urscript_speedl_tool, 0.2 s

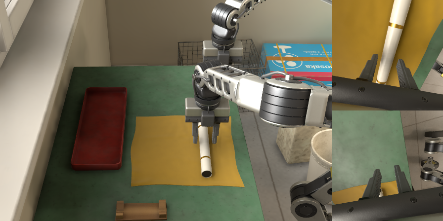R 162 767 1144, 0 100 0, 100 0 -1, 28. L 104 813 928, 0 100 0, 100 0 0, 40. Base. Camera 1631, 0 61 79, 100 0 0

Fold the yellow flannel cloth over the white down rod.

speedl(in_tool([-0.189, 0.014, 0.059, 0.00, 0.00, 0.00]), a=5) # right
rq_move(189) # right
speedl(in_tool([-0.126, 0.082, -0.083, 0.00, 0.00, 0.00]), a=5) # left
rq_move(162) # left
set_base([0.000, 0.000, 0.00])
